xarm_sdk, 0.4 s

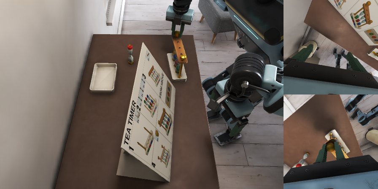R 422 -147 156, 0 -1 -100, -79 62 0, 25. L 494 337 207, 0 0 -100, 0 -100 0, 110. Base. Camera 847 589 809, -19 -56 -80, -94 33 -1
right.set_servo_cartesian([421.9, -146.7, 156.3, -179.8, -0.3, -128.3])
right.set_gripper_position(191)
left.set_servo_cartesian([494.2, 337.2, 207.5, -180.0, 0.0, 0.0])
left.set_gripper_position(850)
base.move(0.0, 0.0, 0.0)

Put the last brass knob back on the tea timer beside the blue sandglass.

right.set_servo_cartesian([421.7, -146.6, 154.1, -179.8, -0.3, -128.3])
right.set_gripper_position(122)
base.move(0.0, 0.1, 0.0)
